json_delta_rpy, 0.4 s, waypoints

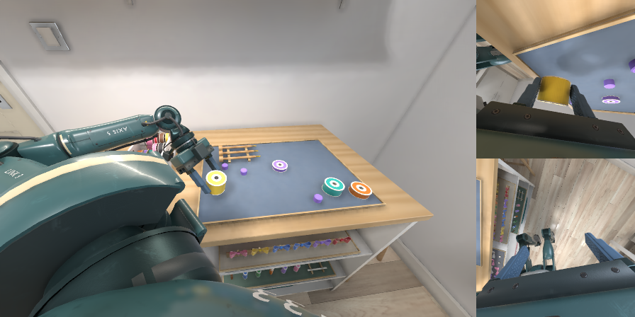R 379 -295 1107, 0 0 -100, 0 -100 0, 110. L 248 361 854, 20 -58 -79, 94 35 -2, 57. Base. Head 49 37. Camera 87 66 1187, 53 60 -60, 75 -66 0

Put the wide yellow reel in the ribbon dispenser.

{"right": {"position": {"x": 0.0, "y": -0.2, "z": -0.2}}, "left": {"position": {"x": -15.9, "y": 25.1, "z": 22.6}, "rotation": {"roll": 8.5, "pitch": 3.9, "yaw": 24.7}, "grip": 0.42}, "base": {"forward": -0.1, "left": -0.1, "turn_left": 0.0}}
